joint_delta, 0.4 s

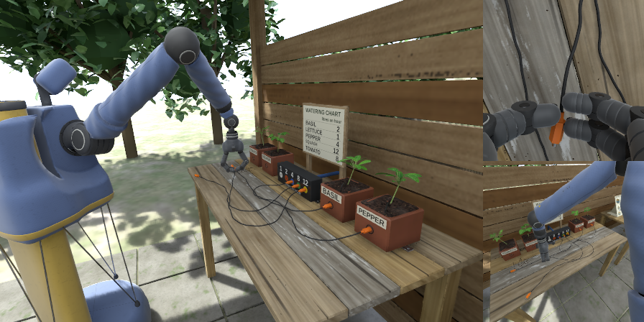R joints -9 127 -14 117 -52 22 5, 530 -654 66, -1 1 -100, -46 89 1, 2, tips 0 -15 158, 15 8 159, -15 11 160. Torso joints 546. Base. Camera -627 -1304 524, 85 44 -29, 44 -89 -7

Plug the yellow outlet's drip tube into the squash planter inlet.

R476501547456468531649498t500502499i500499500m500496498 B500500500
